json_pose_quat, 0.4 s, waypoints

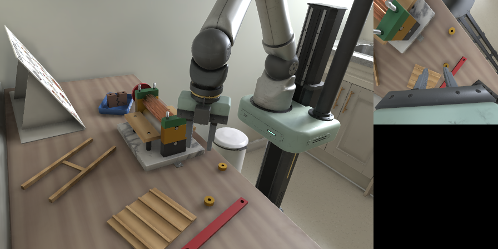R 529 212 148, 0 -1 -100, -77 64 0, 38. Base. Camera 851 637 506, -48 -72 -50, -86 51 8
{"arm": {"position": [0.529, 0.212, 0.148], "rotation": [0.002, 0.423, -0.906, 0.002], "gripper": 0.038}, "base": [0.000, 0.000, 0.000]}

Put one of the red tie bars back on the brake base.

{"arm": {"position": [0.539, 0.316, 0.102], "rotation": [-0.001, 0.182, -0.983, -0.001]}}
